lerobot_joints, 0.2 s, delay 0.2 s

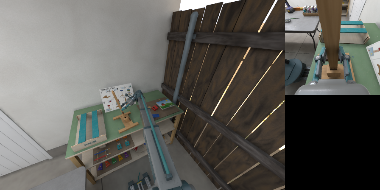R joints 15 89 160 160 62 -107 -100, 786 8 216, -9 89 -44, 100 10 0, 35. Torso joints 626. Base. Camera 35 132 856, 75 -36 -55, -43 -90 0
{"j1.pos": 14.5, "j2.pos": 88.5, "j3.pos": 160.2, "j4.pos": 160.2, "j5.pos": 62.1, "j6.pos": -107.2, "j7.pos": -100.3, "grip.pos": 37, "t1.pos": 626.3, "forward.pos": 0.0, "left.pos": 0.0, "turn_left.pos": 0.0}

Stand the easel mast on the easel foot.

{"j1.pos": 14.8, "j2.pos": 87.0, "j3.pos": 162.0, "j4.pos": 162.0, "j5.pos": 61.6, "j6.pos": -107.3, "j7.pos": -102.1, "grip.pos": 0, "t1.pos": 626.4, "forward.pos": 0.0, "left.pos": 0.0, "turn_left.pos": 0.0}
